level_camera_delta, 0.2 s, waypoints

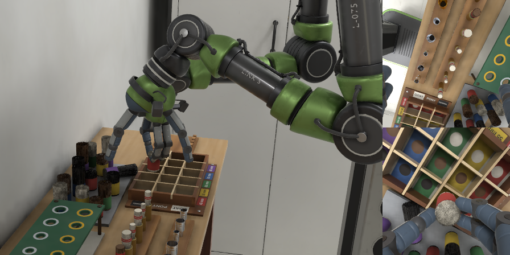R -63 580 1339, -1 100 1, 52 1 -85, 21, tips 0 -19 145, 12 19 146, -12 18 147. L -57 452 1043, 0 100 0, -99 0 -13, 126, tips 0 75 145, 12 -74 147, -12 -74 147. Base. Camera 675, 2 36 93, 100 -5 0

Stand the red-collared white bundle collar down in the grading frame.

R549502457499494499485t500510497i500492498m500492498 L500500500500500500500
